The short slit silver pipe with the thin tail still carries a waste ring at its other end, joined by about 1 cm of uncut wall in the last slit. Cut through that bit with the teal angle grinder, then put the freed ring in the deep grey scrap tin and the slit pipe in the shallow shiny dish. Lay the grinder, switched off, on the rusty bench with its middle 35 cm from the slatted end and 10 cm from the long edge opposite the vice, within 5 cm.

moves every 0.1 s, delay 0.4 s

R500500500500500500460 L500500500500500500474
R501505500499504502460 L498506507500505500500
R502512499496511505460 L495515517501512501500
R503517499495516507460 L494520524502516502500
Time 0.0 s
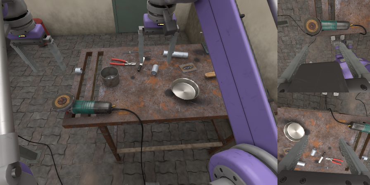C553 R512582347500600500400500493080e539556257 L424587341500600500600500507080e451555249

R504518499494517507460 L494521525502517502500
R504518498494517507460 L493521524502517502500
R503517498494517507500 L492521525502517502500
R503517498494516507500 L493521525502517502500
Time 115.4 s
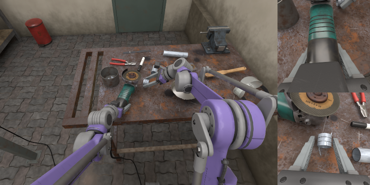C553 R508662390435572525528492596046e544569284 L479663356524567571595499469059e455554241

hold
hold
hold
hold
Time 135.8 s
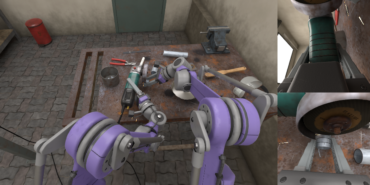C553 R507663391433571522528497596035e544571287 L485644374447499585497600500061e480571275

L499491500
L500495500
hold
hold
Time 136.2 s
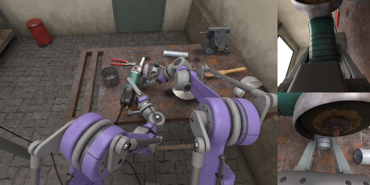C553 R507663391433571521527497596035e544571287 L485642374449499586497600499060e478569273

hold
hold
hold
hold
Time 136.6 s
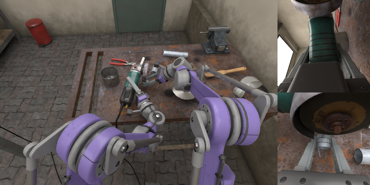C553 R507663391433571521528497596035e544571287 L485641374449499586497600500060e478569273

hold
hold
hold
hold
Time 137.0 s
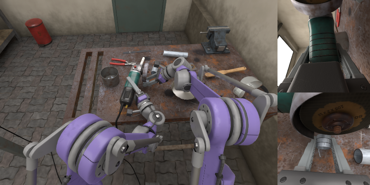C553 R507663391433571521528497596035e544571287 L485641374449499586497600500060e478569273

hold
hold
hold
hold
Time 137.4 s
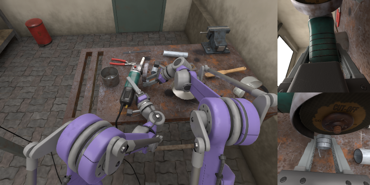C553 R507663391433571521528497596035e544571287 L485641374449499586497600500060e478569273

hold
hold
hold
hold
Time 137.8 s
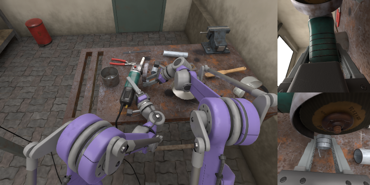C553 R507663391433571522528497596035e544571287 L485641374449499586497600500060e478569273

hold
hold
hold
hold
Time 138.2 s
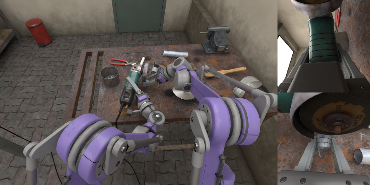C553 R507663391433571522528497596035e544571287 L485641374449499586497600500060e478569273

hold
hold
hold
hold
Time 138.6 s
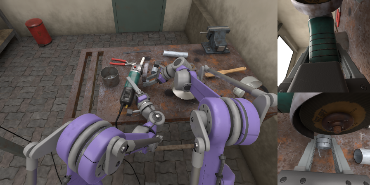C553 R507663391433571522528497596035e544571287 L485641374449499586497600500060e478569273

hold
hold
hold
hold
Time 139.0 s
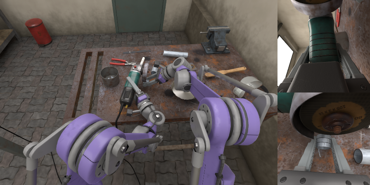C553 R507663391433571522528497596035e544571287 L485641374449499586497600500060e478569273

hold
hold
hold
L500500500501500499500
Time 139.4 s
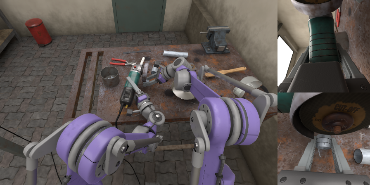C553 R507663391433571522528497596035e544571287 L485641374449499586497600500060e478569273

L500502500501500498500
L500502499
L500502499501500498500
L500501500
